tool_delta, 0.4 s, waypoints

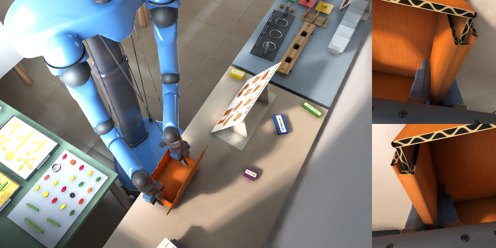R -151 1476 406, 30 94 -16, 50 -1 87, 14. L -34 1473 608, 29 94 -18, 50 1 87, 15. Base. Camera 1507, -2 87 49, 100 2 0

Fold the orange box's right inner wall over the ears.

R499498500501500500486 L501502502498500501485 B500500500
